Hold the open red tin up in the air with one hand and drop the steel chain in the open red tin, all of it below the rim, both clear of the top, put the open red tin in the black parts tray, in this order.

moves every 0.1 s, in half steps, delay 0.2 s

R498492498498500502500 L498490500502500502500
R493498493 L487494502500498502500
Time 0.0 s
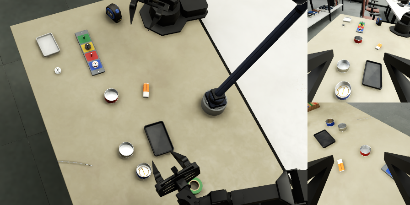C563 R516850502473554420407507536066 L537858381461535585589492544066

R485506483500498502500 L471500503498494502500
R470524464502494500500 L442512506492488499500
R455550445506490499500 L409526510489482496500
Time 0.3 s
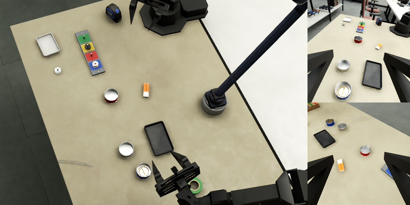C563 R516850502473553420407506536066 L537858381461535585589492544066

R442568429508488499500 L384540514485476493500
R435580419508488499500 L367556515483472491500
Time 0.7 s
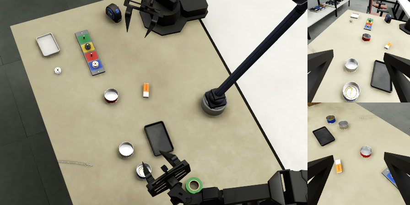C563 R511856495477556420405504530066 L527862382456541580585492552066

R432582417506490499500 L359568515481470491500
R435588419508490499500 L363572516481470491500
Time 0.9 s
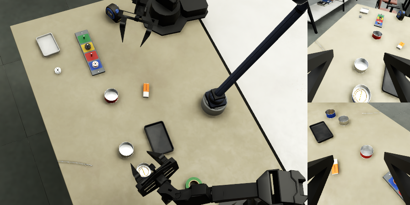C563 R507863489480558421403502526066 L517868383451546574581492559066

R438594424508488499500 L369578515479470492500
R444602427508488499500 L374584514479470492500
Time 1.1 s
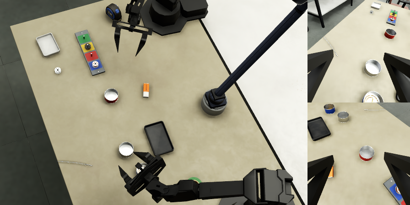C563 R502870483483560422402501522066 L506873383447552567575492565066

R455604433508488499500 L385588516481472493500
R466602439508490499500 L401592517481474495500
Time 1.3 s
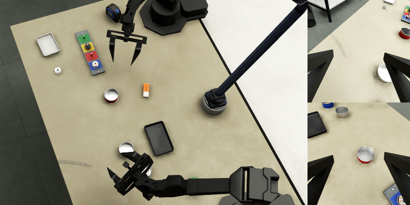C563 R498877477486562423402501518066 L497880384444557560570493572066

R476586451506492499500 L423582519485478495500
R487566461504494501500 L444566518488484498500
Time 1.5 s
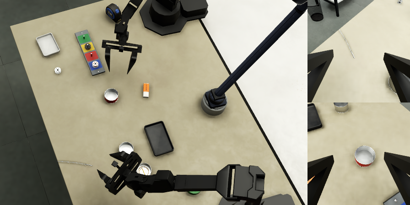C563 R495886472490565424401500513066 L488887385441562552563495577066

R491542472 L463540516492490501500
hold
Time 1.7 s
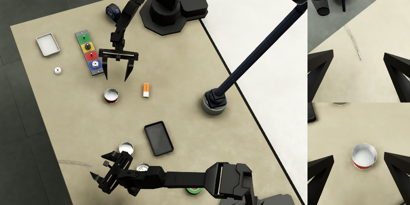C563 R493894469492567426401500511066 L482895386440566545558497582066

hold
R495496491498500502500
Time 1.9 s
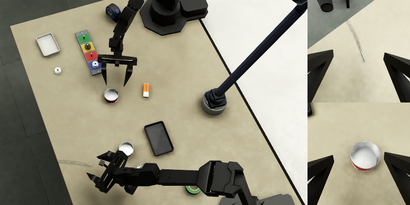C563 R493899467493568427400500509066 L479901387439568541555498584066

hold
L491486505501500504460
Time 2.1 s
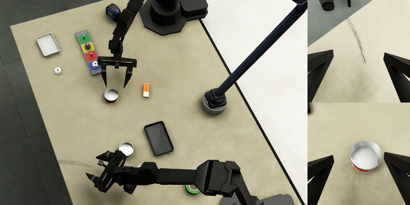C563 R493900466493568427400500509066 L478902387439569540554499584066

R491496492 L488490508
R485504493 L483500517500504502500
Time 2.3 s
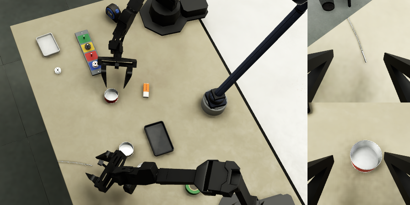C563 R493901466493568427400500509066 L478902387439569540554500584066

R479516490 L479514525498506502500
R477526484500500500500 L478528531496510499500
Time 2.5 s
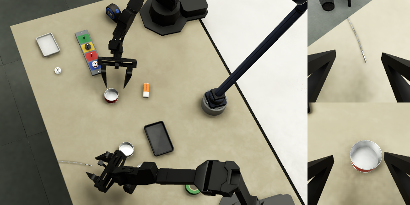C563 R493901466493568427400500509066 L478902387439569540554499584055

R478530476 L482538531496512497500
R482528466 L485544526496512497500
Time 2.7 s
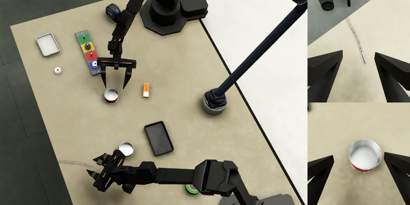C563 R492902466493568427400499509066 L477904388440569540555500584037

R484520463 L489538518498510498500
R489510461 L492526511498508500500
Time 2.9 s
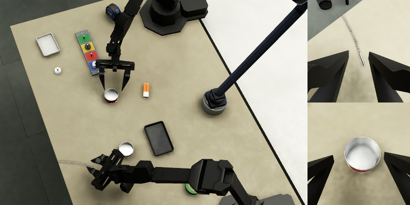C563 R490905465494569428400500508066 L476908390442570541557500582026

R491500470 L492510509
L491498505
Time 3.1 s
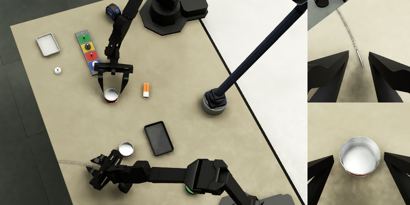C563 R489908463494569428400500508066 L476912392444572541560500580026

R494492487 L491492505
hold
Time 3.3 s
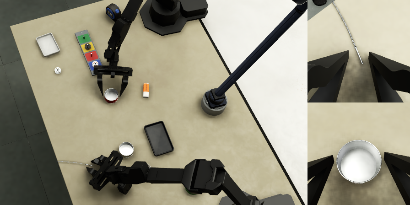C563 R489909461494569428400500508066 L476914392445573542561500579026

hold
L493496503
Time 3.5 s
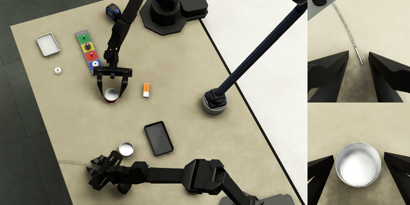C563 R489909460494569428400500508066 L475914392445572542561500579026

R495492491500500502460 L491500503502500502474
R495492491500500502460
R495492491500500502460
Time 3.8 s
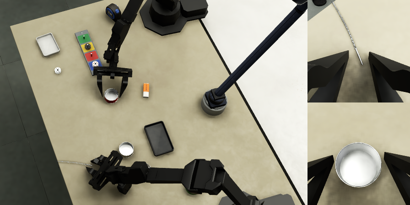C563 R489909460494569428400500508066 L475914392445572542561500579026

R495490491498500502460 L491502496
R495490493498500502490
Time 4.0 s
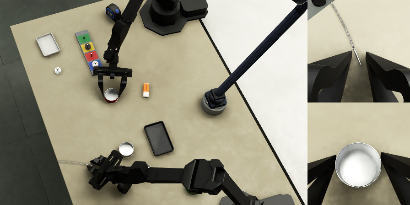C563 R489909460494569428400500509055 L476914393445572543562500579014

R495490493498500502490 L495508493498500500500
R495490493498500502490 L496504497
